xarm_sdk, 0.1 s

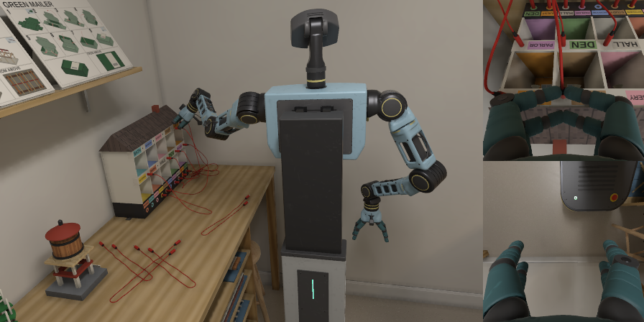R 265 -199 727, 0 0 -100, 0 100 0, 112, tips 19 -66 131, 19 66 131, -19 66 131, -19 -66 131. L 476 745 1153, 1 71 -70, -100 2 0, 2, tips 19 8 109, 19 -10 109, -19 -5 107, -19 4 107. Base. Camera -1249 -124 1681, 89 28 -36, 27 -96 -8
right.set_servo_cartesian([265.0, -199.3, 727.3, -179.9, -0.1, -180.0])
right.set_gripper_position(850)
right.move_thumb(18.6, -65.9, 131.1)
right.move_index(18.6, 65.7, 131.2)
right.move_middle(-18.6, 65.7, 131.2)
right.move_ring(-18.6, -65.7, 131.2)
left.set_servo_cartesian([475.8, 744.9, 1153.1, 179.7, 45.6, -91.5])
left.set_gripper_position(12)
left.move_thumb(18.5, 8.1, 108.9)
left.move_index(18.6, -9.8, 109.2)
left.move_middle(-18.6, -5.0, 107.0)
left.move_ring(-18.6, 4.5, 107.4)
base.move(0.0, 0.0, 0.0)

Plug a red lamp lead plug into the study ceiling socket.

right.set_servo_cartesian([265.1, -199.2, 727.3, -179.9, -0.1, -180.0])
left.set_servo_cartesian([476.7, 751.0, 1152.6, 179.9, 45.6, -91.5])
left.set_gripper_position(0)
left.move_thumb(18.5, -0.9, 101.9)
left.move_index(18.6, 4.2, 98.3)
left.move_middle(-18.6, 4.9, 99.0)
left.move_ring(-18.6, -5.5, 98.8)
base.move(0.0, 0.2, 0.0)
